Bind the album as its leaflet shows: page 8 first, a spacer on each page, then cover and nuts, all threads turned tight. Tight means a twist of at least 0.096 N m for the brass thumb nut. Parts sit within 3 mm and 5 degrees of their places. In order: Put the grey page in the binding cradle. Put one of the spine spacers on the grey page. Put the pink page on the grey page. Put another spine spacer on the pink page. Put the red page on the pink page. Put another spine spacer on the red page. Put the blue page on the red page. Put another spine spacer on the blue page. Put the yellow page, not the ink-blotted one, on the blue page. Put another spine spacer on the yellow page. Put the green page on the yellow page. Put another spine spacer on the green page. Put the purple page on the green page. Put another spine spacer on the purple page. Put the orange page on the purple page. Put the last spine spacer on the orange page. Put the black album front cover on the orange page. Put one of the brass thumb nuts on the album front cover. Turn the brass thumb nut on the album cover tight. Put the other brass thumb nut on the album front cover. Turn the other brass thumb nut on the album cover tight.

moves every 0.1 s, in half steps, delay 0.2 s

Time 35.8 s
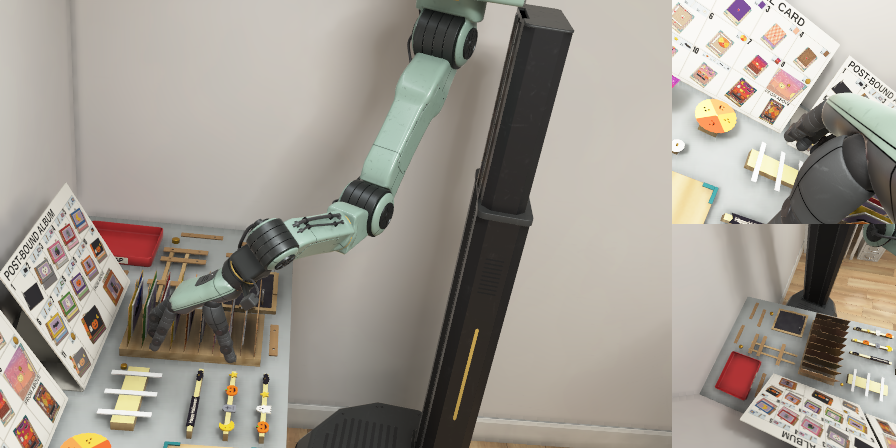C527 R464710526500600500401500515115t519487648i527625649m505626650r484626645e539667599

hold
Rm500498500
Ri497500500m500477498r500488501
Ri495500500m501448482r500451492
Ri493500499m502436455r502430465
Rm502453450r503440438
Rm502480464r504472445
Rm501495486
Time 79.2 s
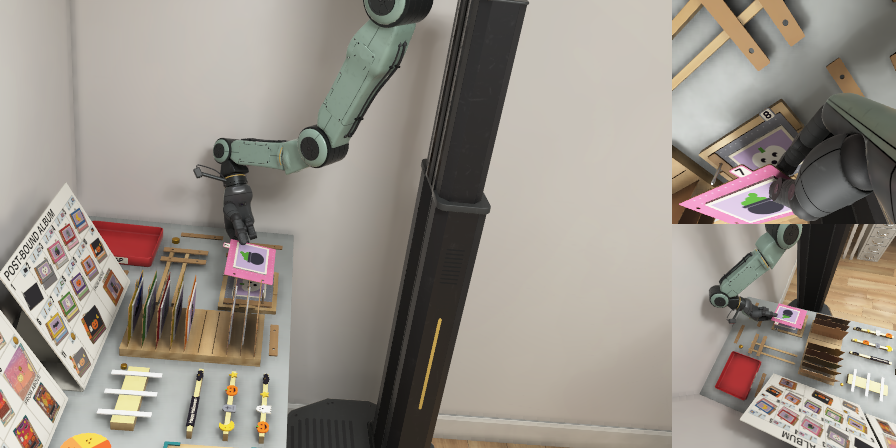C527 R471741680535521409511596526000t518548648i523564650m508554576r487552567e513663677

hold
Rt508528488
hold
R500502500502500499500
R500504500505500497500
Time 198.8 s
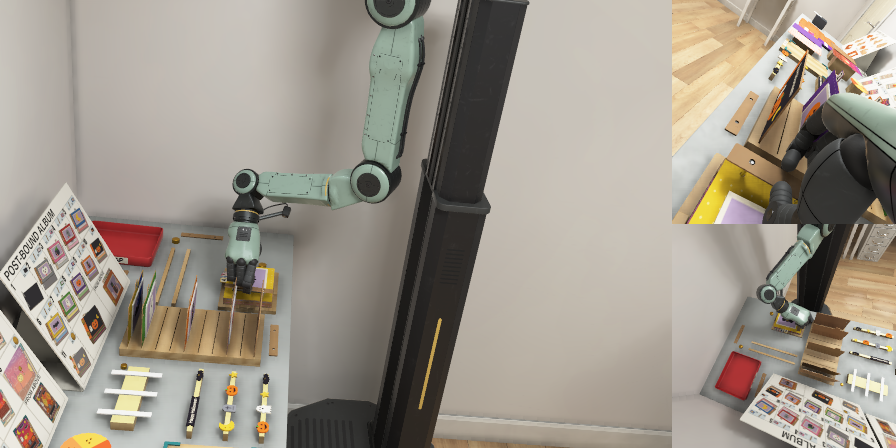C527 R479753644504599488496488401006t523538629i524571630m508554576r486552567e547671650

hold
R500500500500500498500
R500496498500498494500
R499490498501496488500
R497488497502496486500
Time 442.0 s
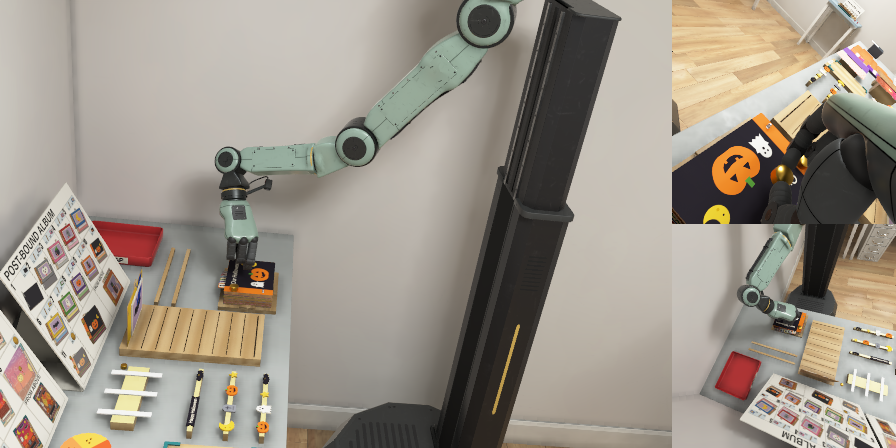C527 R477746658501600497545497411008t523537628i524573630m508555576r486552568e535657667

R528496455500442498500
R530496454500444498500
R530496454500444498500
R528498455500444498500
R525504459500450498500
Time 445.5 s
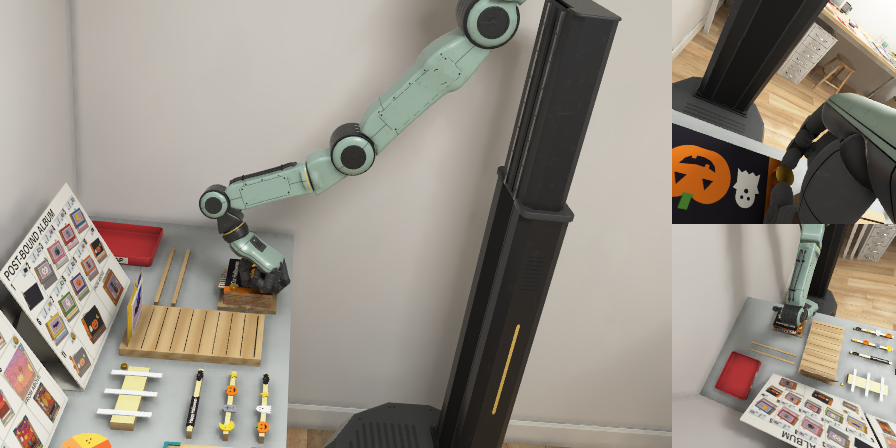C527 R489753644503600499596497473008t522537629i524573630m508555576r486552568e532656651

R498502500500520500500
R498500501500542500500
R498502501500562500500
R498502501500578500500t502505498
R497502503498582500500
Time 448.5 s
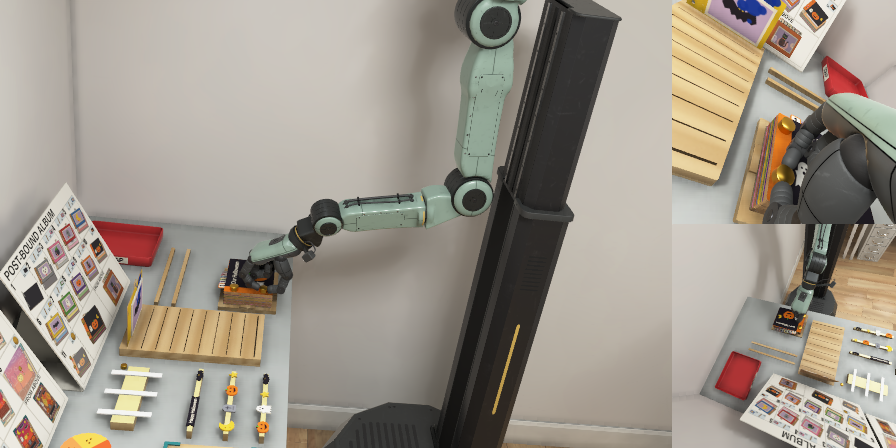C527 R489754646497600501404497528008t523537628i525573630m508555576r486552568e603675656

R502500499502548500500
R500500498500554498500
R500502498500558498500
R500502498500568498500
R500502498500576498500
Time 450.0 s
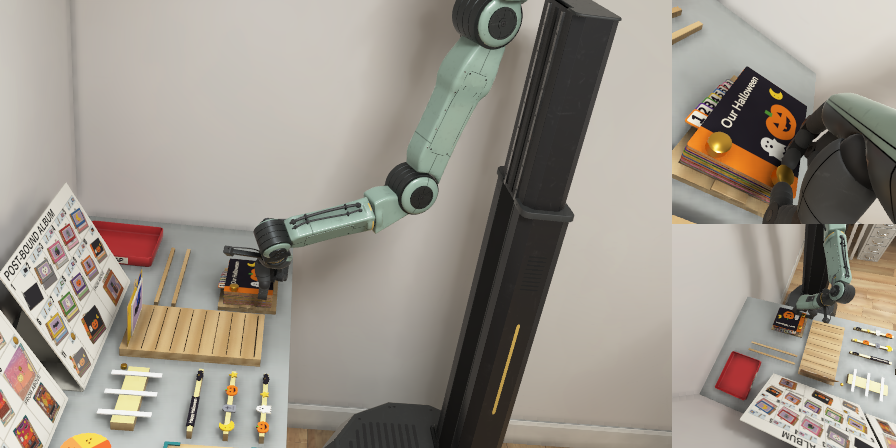C527 R490754645500600503509497600008t523537628i525573630m508555576r486552568e568672644

R500496502498456500500t499499500
R500496502500438500500
R499496504500426500500t500498499i500501499
R499498504500420502500t500496499i500503499
R500498502500420502500
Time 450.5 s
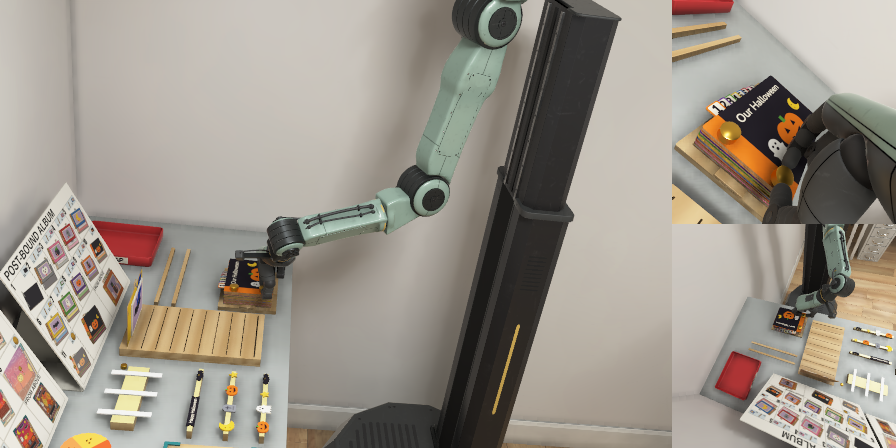C527 R490753646500600503470497595010t522535629i524574631m508555576r486552568e582675649

R500498502500430502500t500499500i499503500m500499504r500498504
R498498501500438502500t500501501m500499507r500499506
R498500500498442501500m500500507r500499506
R498502500498450501500i500501501m500500507r500499507
R498500501500456502500m500499506r500499506
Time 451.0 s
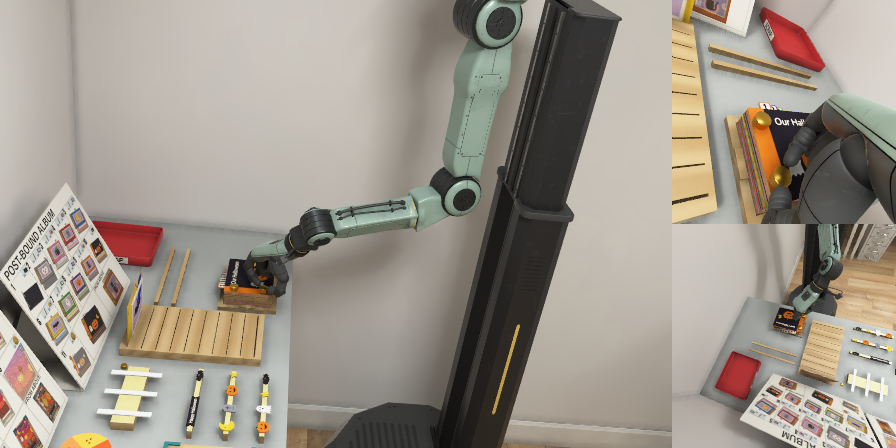C527 R490753646499600503416498555014t522533629i523578630m508553581r486550572e599676656

R498500501500458502500m500499505r500499505
R500500500498460501500m500499503
R500500500498462501500m500500502
R498498500500464502500
R498500500500464502500
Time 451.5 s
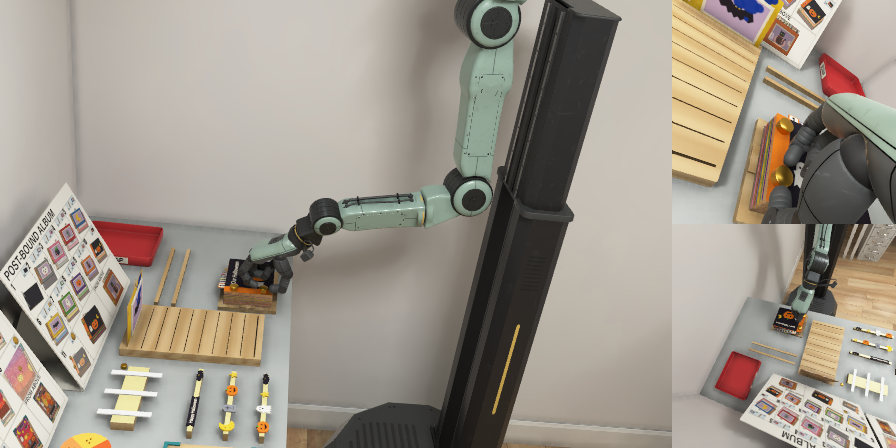C527 R489753646498600501401498512013t522533629i524579631m508552589r486549580e604675655

R498500501500462500500
R498500501500462500500
R498500500500462500500
R500500500500462500500
R500500500498462500500
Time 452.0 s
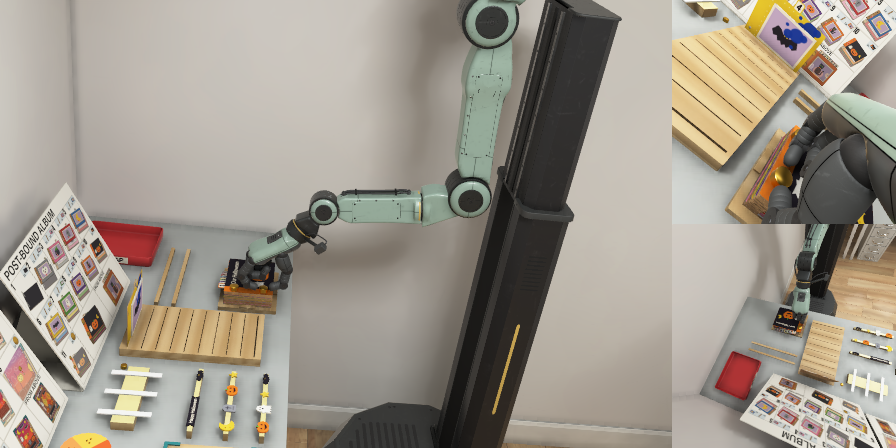C527 R489753646497600500402497480014t522533629i524579631m508553589r486549580e602675653

R498500500498458500500
R496500499500452500500
R499500498500448500500
R499500498500444498500
R498500500500434498500
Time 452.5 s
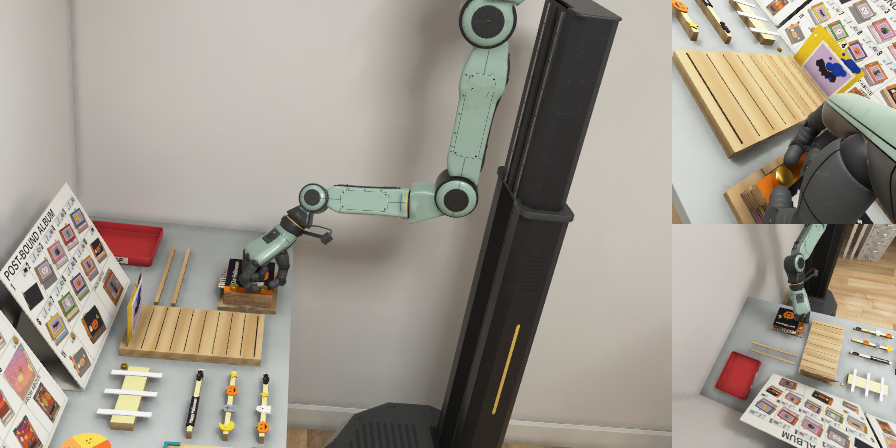C527 R488753645497600498422496437014t522533629i524579631m508553589r486549580e593676654

R498500500500426498500
R500500498500422498500
R500500498500418498500
R500500498500418498500
R500500498500418498500
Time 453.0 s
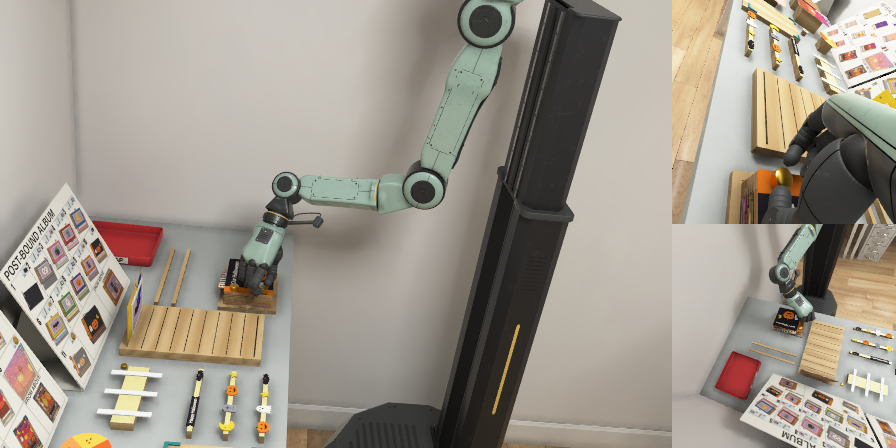C527 R488753645498600497474497403014t522533629i524579631m508553589r486549580e571673659

R501500496501418496500
R501500496501418496500
R502500499503418497500
R504500499502418499500
R504498499502416499500
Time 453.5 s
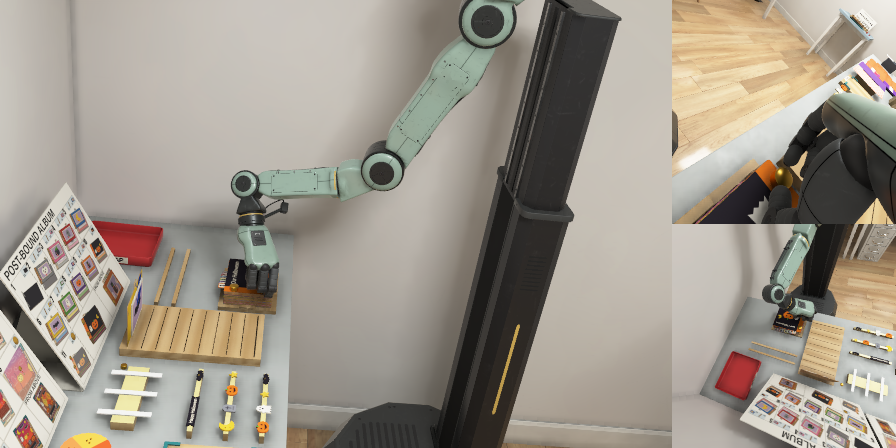C527 R488753644500600496551497414014t522533629i524579631m508553589r486549580e545664659

R504498499502422499500
R502502499502434499500
R502504500502452499500
R500502500502476499500
hold
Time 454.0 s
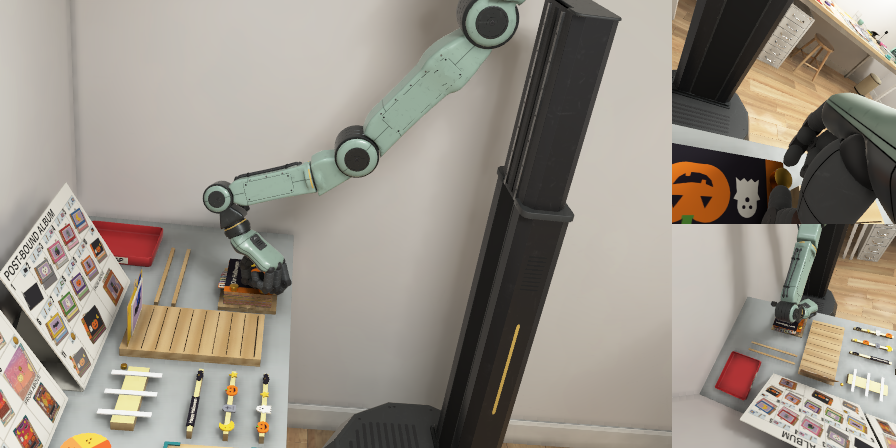C527 R489753644503600497594497467014t522533629i524579631m508553589r486549580e532656652

hold
R500498500502500500500t500501500i500499500
R500500502t500504500i500496500
R501502502504502501500t500505500i500495500
Rt500502500i500495500
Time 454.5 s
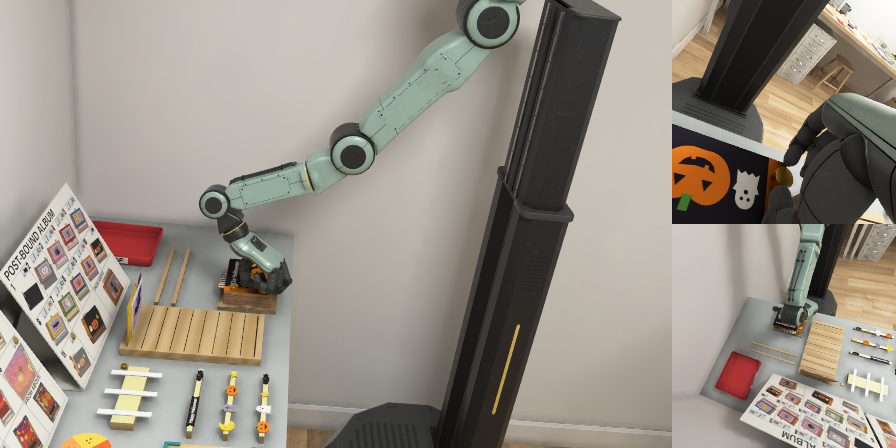C527 R489753644503600499596497473013t522534629i524579631m508553589r486549580e532656651

R502500500500502500500t500498500i500495500
R502500500500504500500t500498499i500499499
R500502500500510500500t500502499i500498499m500500499r500500499
R498502500500526500500t501505498i501496497m500500496r500500496
R498500501500542500500t501506498i501495497
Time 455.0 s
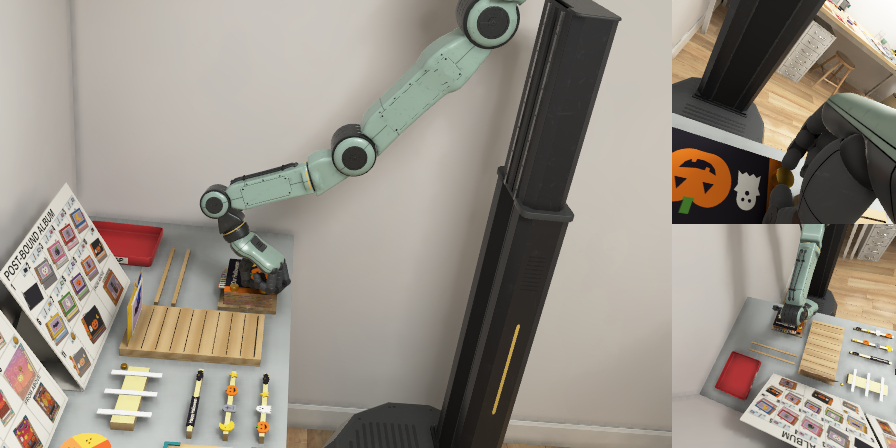C527 R490753644503600500595497470010t522534629i524573631m508553589r486549580e532656652

R500500502500560500500i501495498m500500496r500500496
R498498501500576500500i501494498m500500496r500500497
R497500503498582501500t501505499m500500496r500500497
R497500503498582501500m500500496r500501497
R497500503500582502500m500500496r500501497
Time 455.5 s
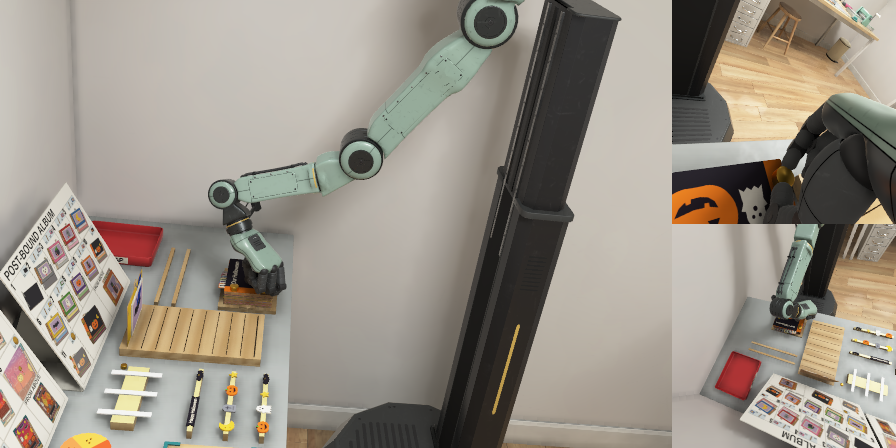C527 R489753644503600499566498425007t522537628i524573630m508553583r486549574e543663659

R499500504500582502500
R499500504500582502500m500500497r500501497
R499502504500582502500
R499502504500582502500m500501497r500501497
R501500504500582502500
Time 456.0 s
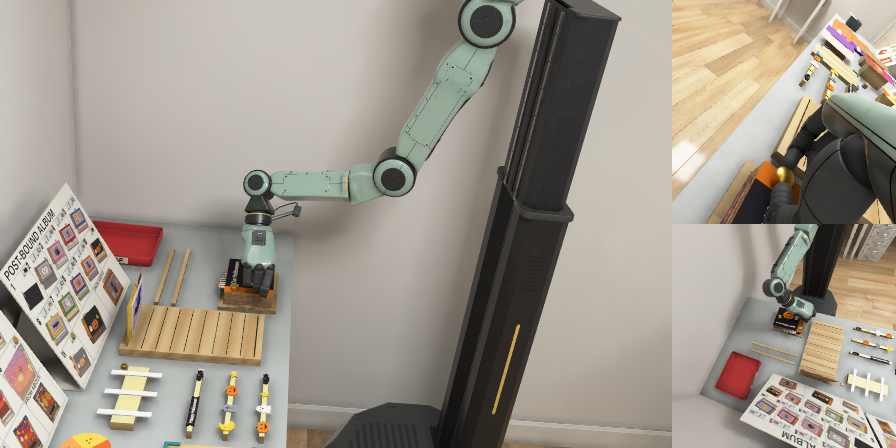C527 R488753645501600498493498400007t522537629i524572630m508553578r486550570e568673659

R501500504500578502500
R501502504500574502500
R501500504501568502500
R501500502501560502500
R501502502501554502500
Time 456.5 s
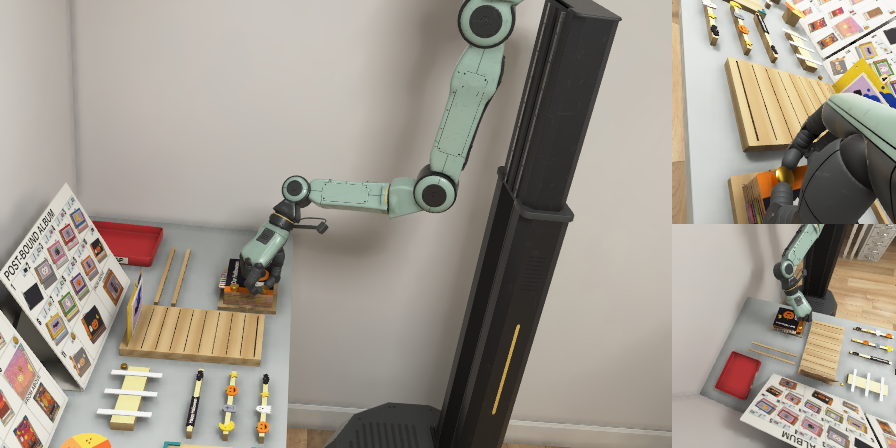C527 R488754646500600497427498432007t522537628i524573630m508554576r486551567e590676654

R501502502501548502500
R503500503502544500500
R501500502500540500500
R502502500500538502500
R502500500501538502500
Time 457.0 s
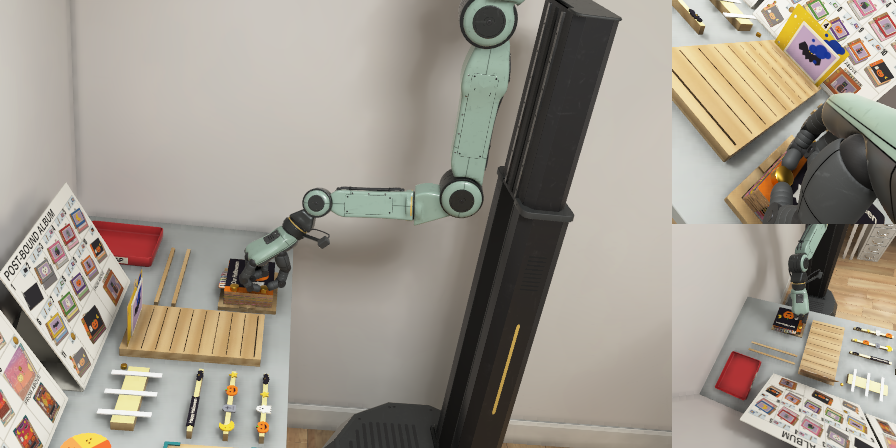C527 R489753646499600499404498473007t522537629i524572630m508554576r486551567e601676653

R502500500502536500500
R502502500500536500500
R502502500500538500500
R502500500500538500500
R502500500500538500500
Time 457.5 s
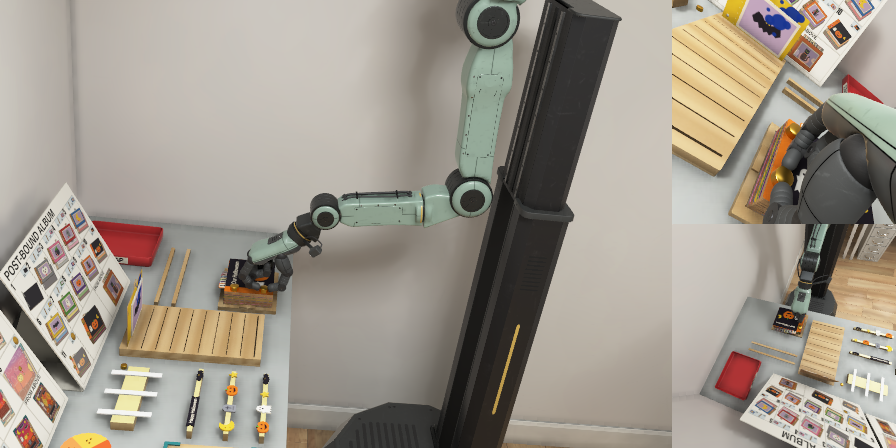C527 R489754646498600500400498509007t522537629i524572630m508554576r486551567e604675655

R502502500500540500500
R502502500500542500500
R502500500500544500500
R502500500500550500500
R502502500500554500500
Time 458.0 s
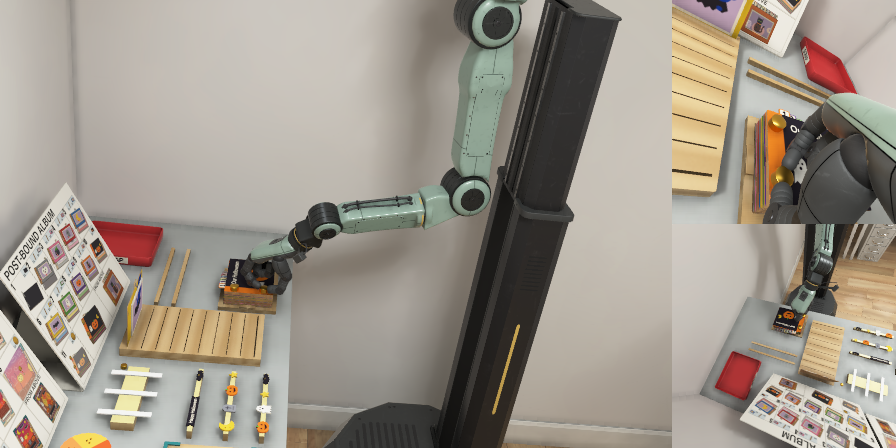C527 R489754646497600500412498547007t522537629i524572630m508554576r486551567e600676656

R502502499500560498500
R502502499500570498500
R502502499500576498500
R502500499500580498500
R500500498500576498500
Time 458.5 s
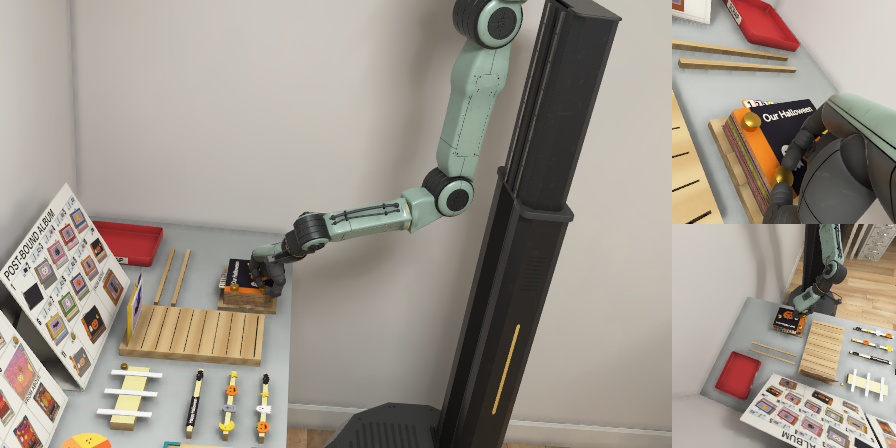C527 R490754646497600502460497592007t522537629i524572630m508554576r486551567e585676651

R500502498500562498500
R500502498499544498500
R500500500499522498500
hold
hold
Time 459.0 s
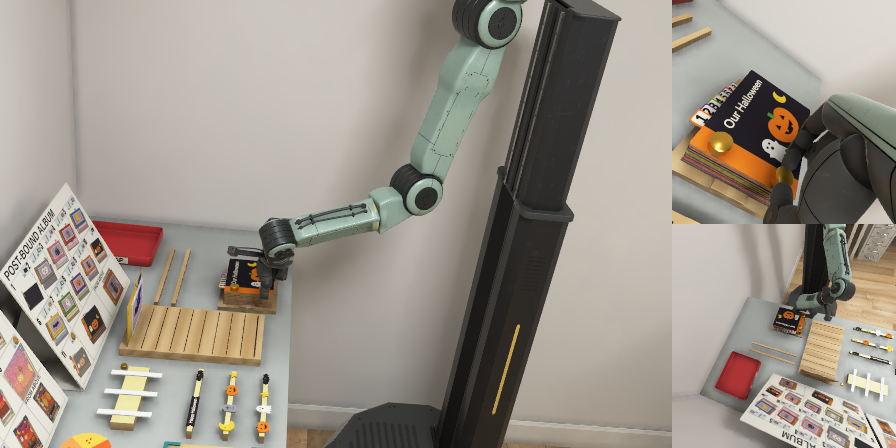C527 R490753646499600503508497600007t522537629i524572630m508554576r486551567e569673644

Rt500504498i500497499r500501500
R500500500498494500500t500501500i500499500r500501500
R500498502498476500500t500499500i500501500r500499500
R501496502500456500500r500499500
R500496502500438500500t500499499i500501499
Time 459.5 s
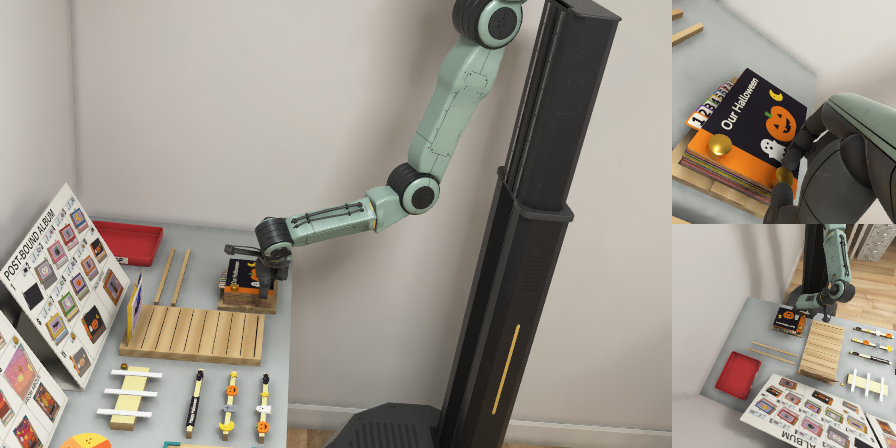C527 R490753646499600502504498600008t522536629i524573631m508554576r486552567e572673645

R499500504500424500500t500499500
R497500503500420502500t500496500i500503500
R498500501500422502500
R498498501500428502500i500503500m500499502r500500502
R498498501499438504500t500501500i499503500m500499507r500499506
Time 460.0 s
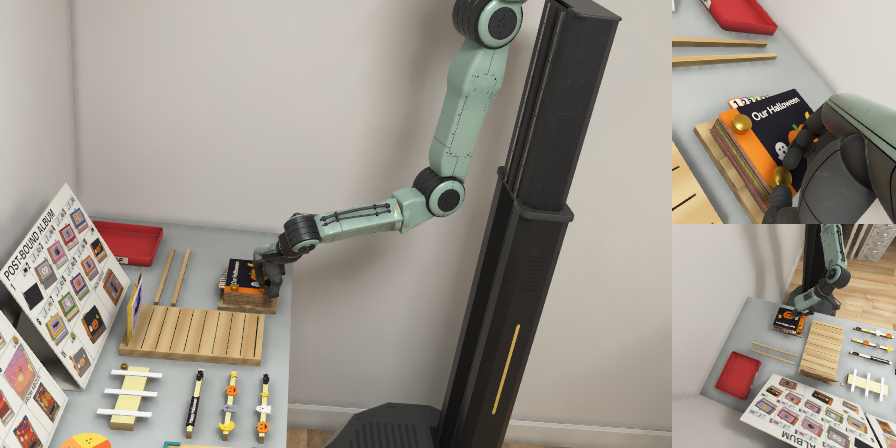C527 R490753646499600502443498582013t522533629i524575630m508554576r486551567e591676653

R498500501499444504500t500502500m500498509r500499506
R498500500500450502500m500499509r500499507
R498500500500456502500m500500507r500499506
R498498500498458501500r500499505
R500500500498460501500
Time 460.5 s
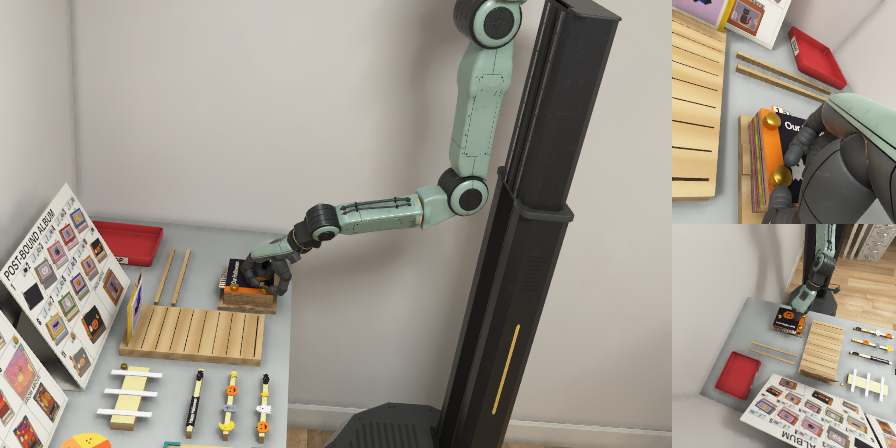C527 R489753646498600501407498536013t522533629i523579630m508552587r486549576e602675656

R498498501500462502500m500501501r500500502
R498498501500462502500
R498500500500462502500m500500501
R498500500500464500500
R496500499500462500500
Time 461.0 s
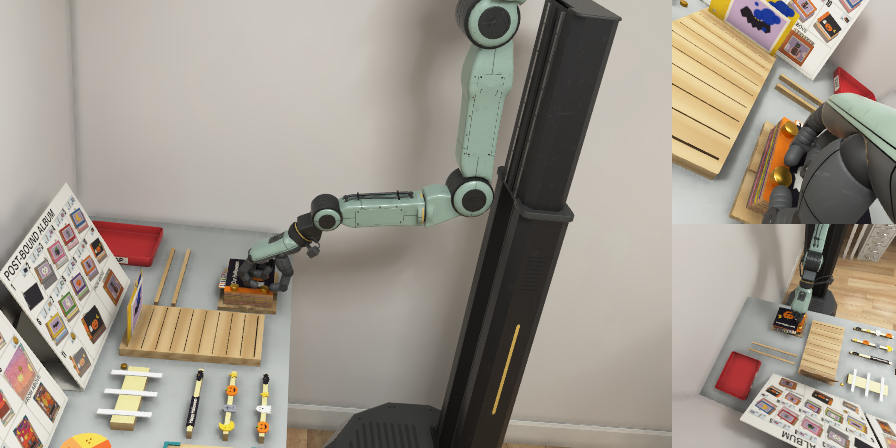C527 R489753646497600500400497502013t522533629i523579630m508553589r486549580e604675654

R498500500498460500500
R500500500498460500500
R500500500500462500500
R498500500500458500500
R499500498500450500500
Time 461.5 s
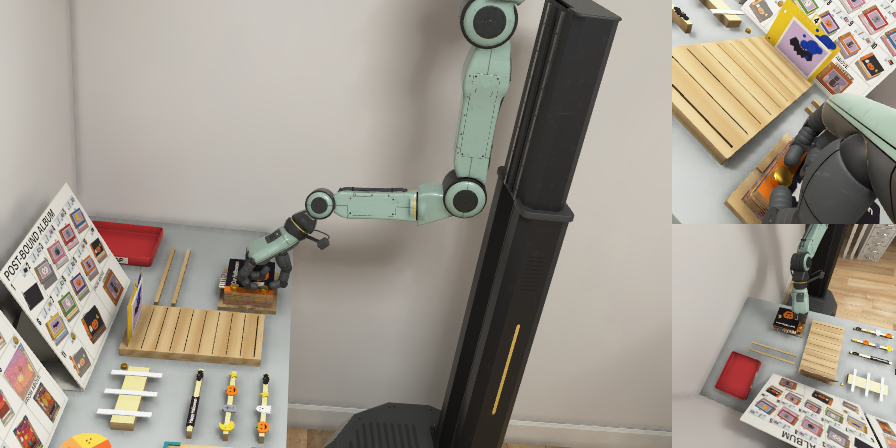C527 R489753646498600498406497465013t522533629i523579630m508552590r486549580e599676653

R498500500500446500500
R498500500500440498500
R499500498500430498500
R499500498500424498500
R499500498500420498500
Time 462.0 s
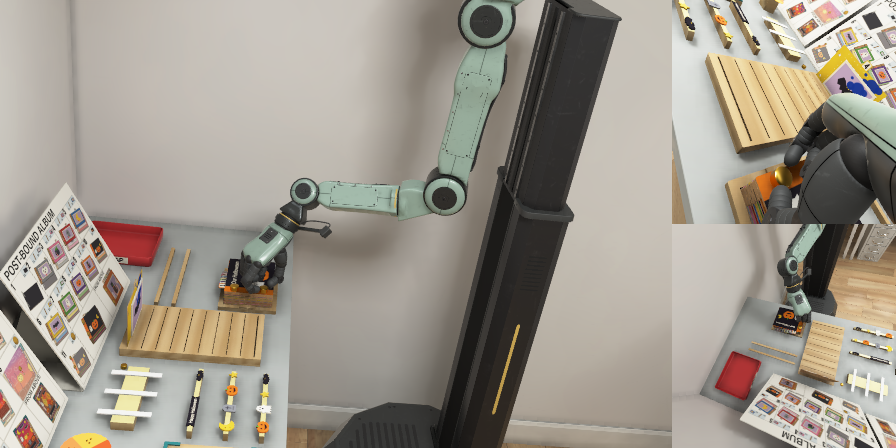C527 R488753645498600498442497418013t522533629i523579630m508552590r486549580e584675656

R499500498500418498500
R500500498501418496500
R502500499501418496500
R503500497501418496500
R503500497501418496500
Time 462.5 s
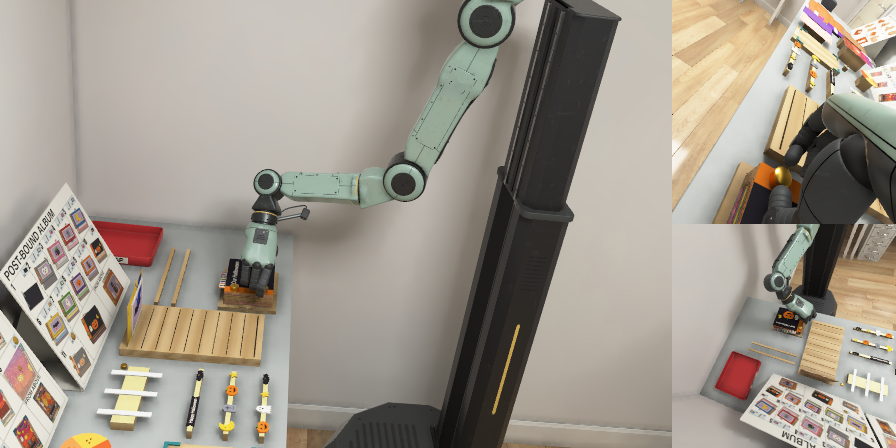C527 R488753645499600497509497400013t522533629i523579630m508552590r486549580e558670660

R503500497500418498500
R502498499502416499500
R504498499502416499500
R504500499502424499500
R504502499504438499500
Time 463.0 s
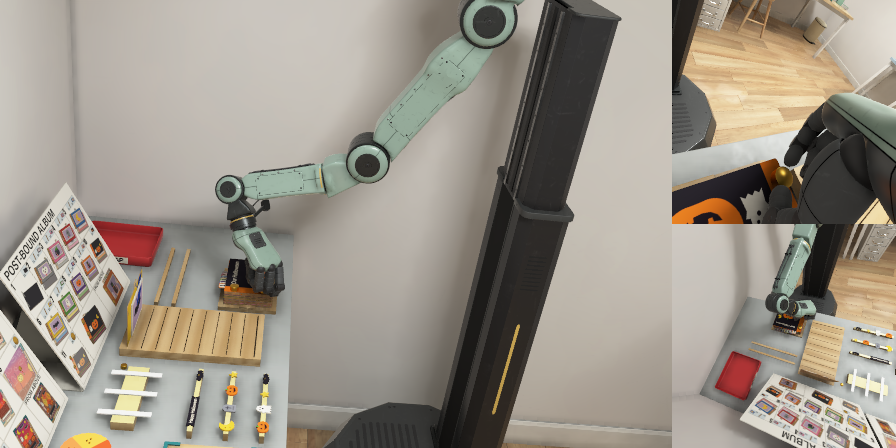C527 R489753644501600498582497443013t522533629i523579630m508552590r486549580e537660656

R502502500504456499500
R502502500502480499500
R500500500
hold
hold
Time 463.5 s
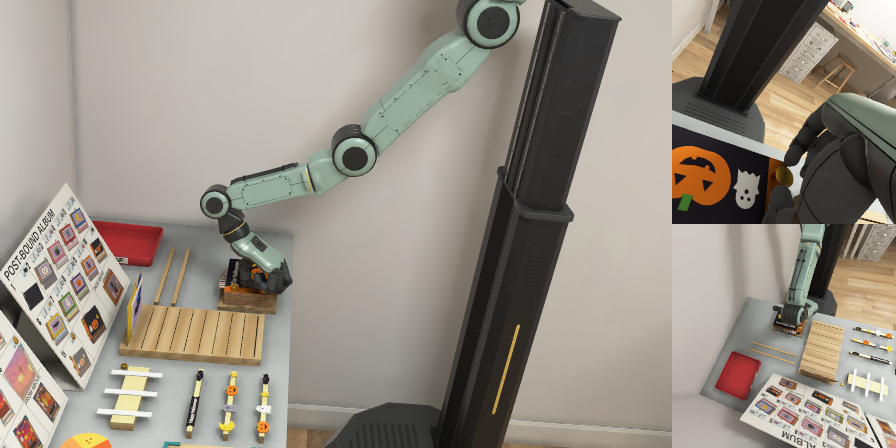C527 R490753644503600499596497473013t522533629i523579630m508552590r486549580e532656651

Rt500503500i500497500
R500502500t500505500i500495500
R500502500500502498500
Rt500498500i500495500
R500500500500504500500i500495500
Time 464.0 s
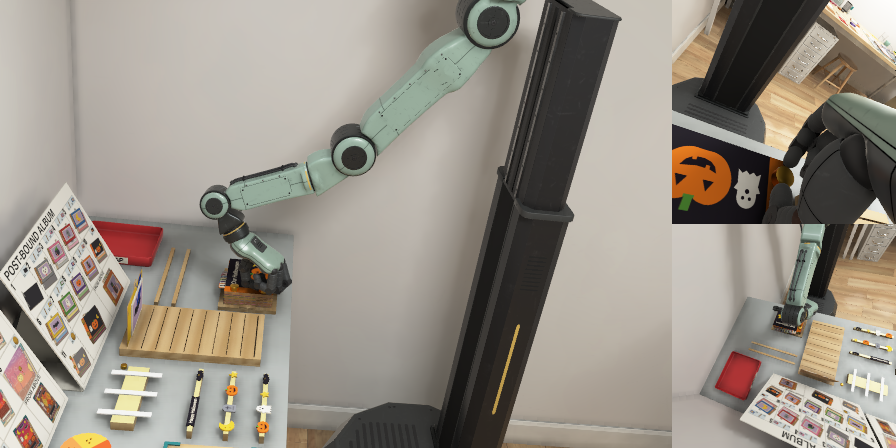C527 R489754644503600500596497472008t522536629i524575630m508552590r486549580e531655651

R502500500500510500500t500499499i500499499
R500500500500526500500t501503499i501498498m500500498r500500498
R496500499500544502500t501506498i501497497m500499496r500500496
R498500501498562501500i501496498
R497500503498574500500t500505498i500495498m500500496r500500496
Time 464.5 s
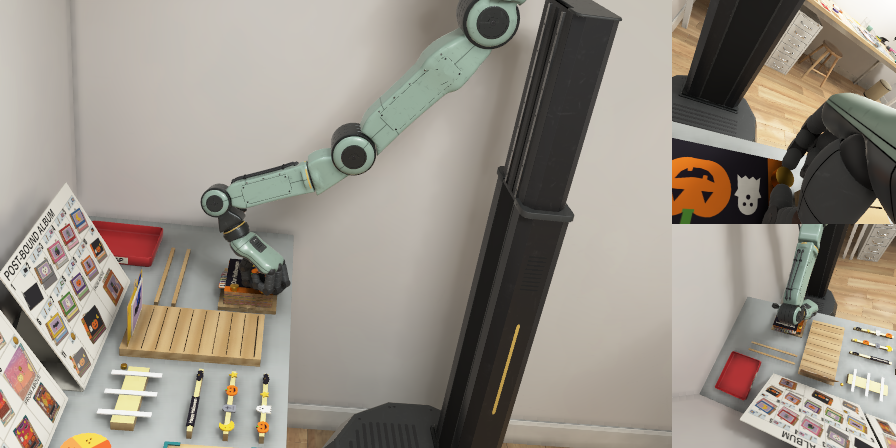C527 R489754644503600500588497453008t522536628i524573630m508552588r486549578e534657654

R497500503500580500500m500500496r500500497
R500500502500582502500m500500496r500500497
R500500502500582502500t501504499m500500496r500501497
R499502504498582500500m500500496r500501497
R499502504498582501500
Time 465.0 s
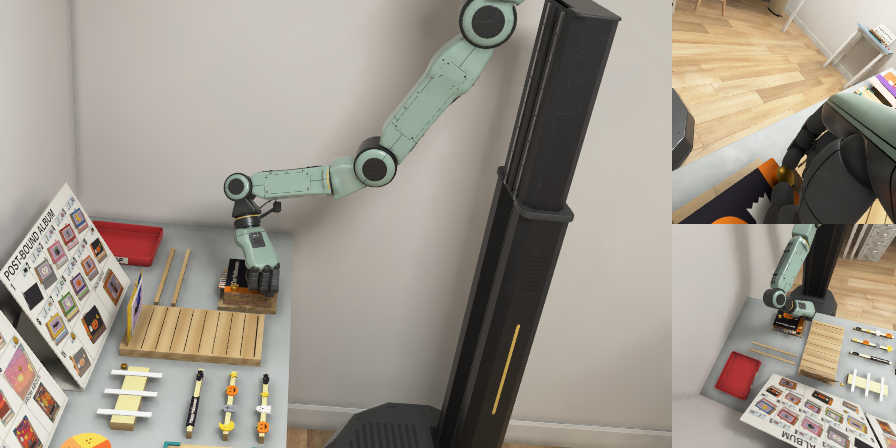C527 R488754644502600498525497403006t522537628i524573630m508552581r486549572e552667660

R499502504500582502500m500501497r500501497
R501502502501582502500
R501502502501582502500
R501502504500578502500m500501498r500501498
R501502502500574502500
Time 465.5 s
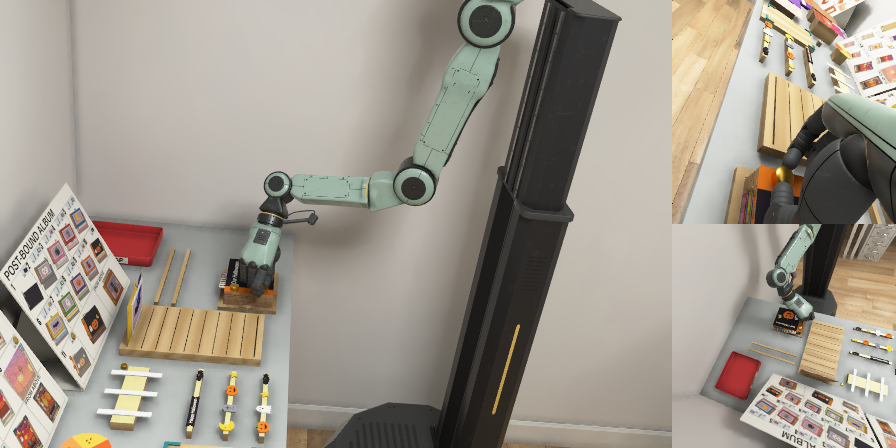C527 R488754645500600497455497411007t522537628i524573630m508553577r486551569e578675657

R501502502501568502500
R503500503501560502500
R504500501501554502500
R502502500502548500500
R502502500502542500500
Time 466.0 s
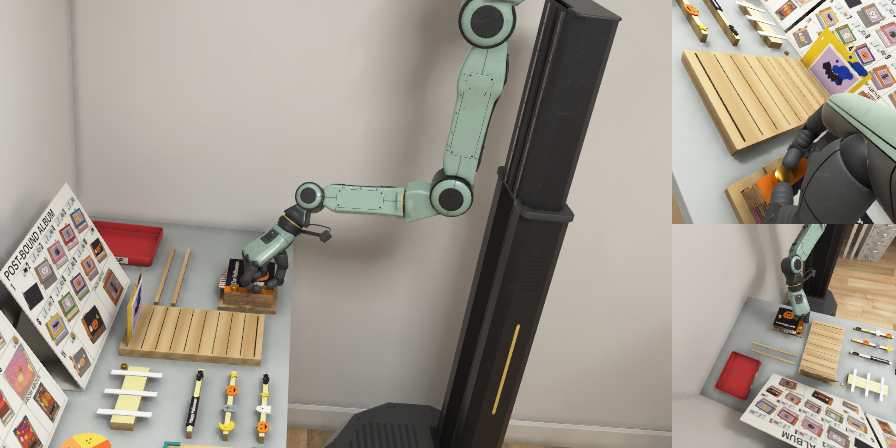C527 R488754646498600498411497454007t522537628i524573630m508554576r486551567e596676653

R502502500501540502500
R504502501501540502500
R502502500502538500500
R502502500502536500500
R502502500500536500500
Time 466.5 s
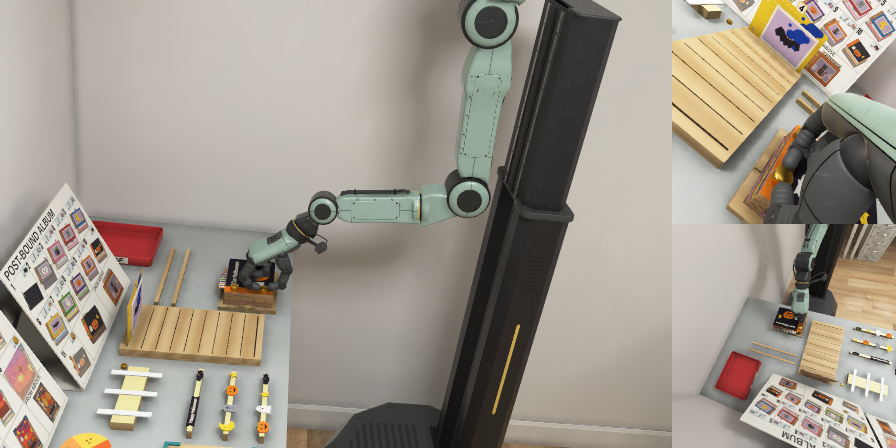C527 R489754646497600499400497492007t522537628i524573630m508554576r486551567e603675654

R502502499500536500500
R502502499502536500500
R502502500502538500500
R502502500500540500500
R502502499500540500500
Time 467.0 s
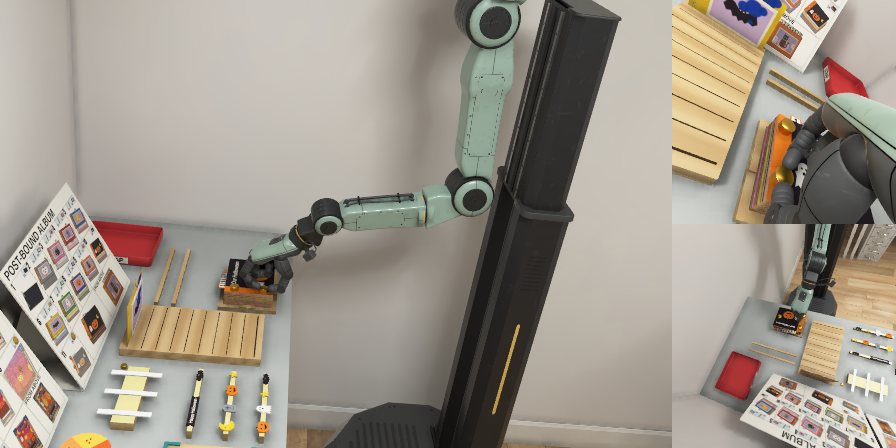C527 R489754646497600500404497527007t522537628i524573630m508554576r486551567e604675655

R502502499500542498500
R502502500500548498500
R502500499500552500500
R502500499500558500500
R500502498500568498500
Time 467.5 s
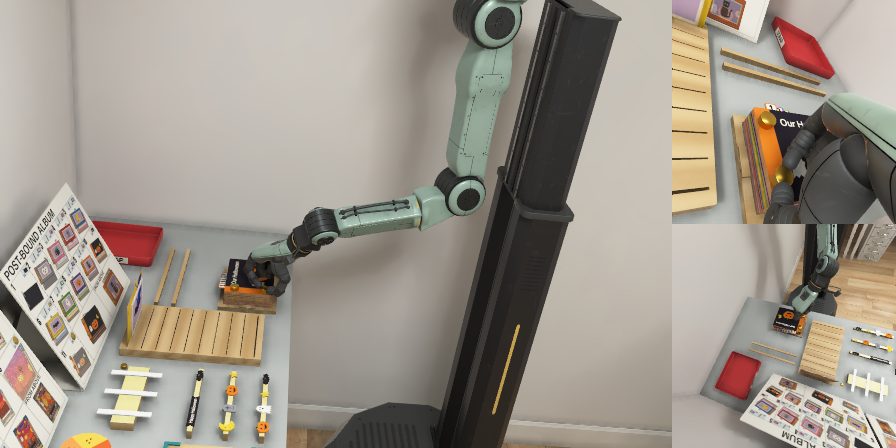C527 R490754646497600501425497566007t522537628i524573630m508554576r486551567e597676655

R500502498500576498500
R500502498500578498500t501505498i500496500
R501502496500578498500
R500500498499566496500
R500500498499550496500
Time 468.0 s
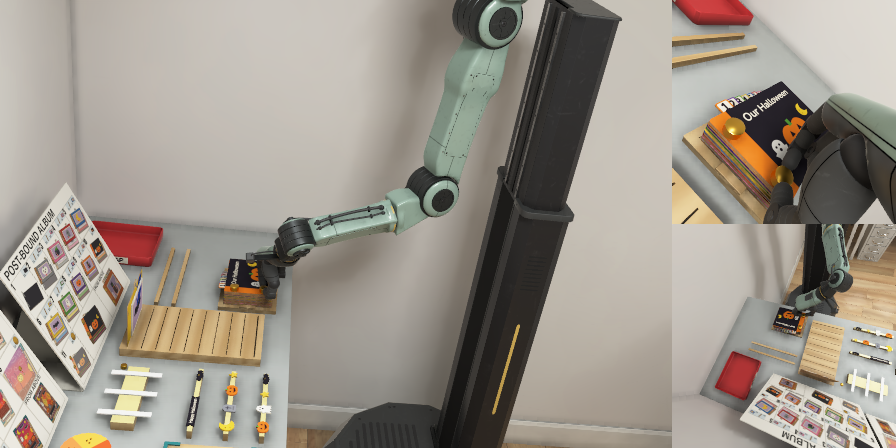C527 R490754646497600503486496599007t522537628i524573631m508554576r486551567e577674647

R500502500499528498500
hold
R500502500500500498500i501496498
Ri501495498
hold
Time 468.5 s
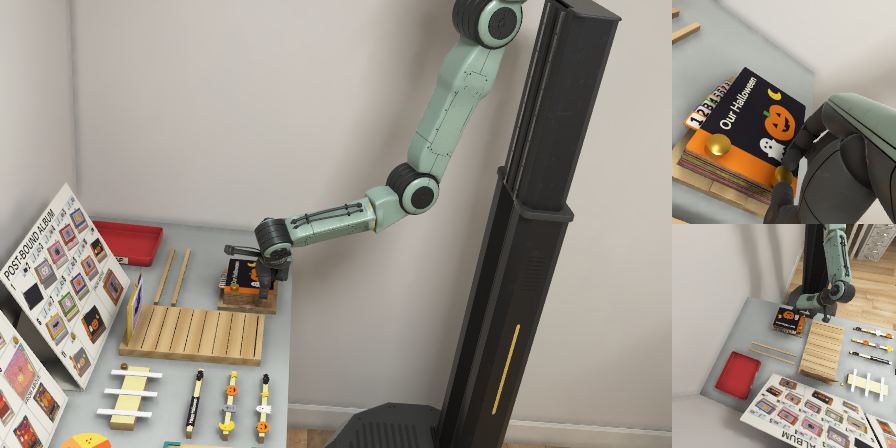C527 R491754645499600504510496599007t522537628i524573631m508554576r486551567e568672644

Rt501503499i500497499
R500500502498498500500t500501500i500499500
R500500502498492500500t500499500i500501500
R500498502500474500500
R500498502500454500500t500499500i500501500
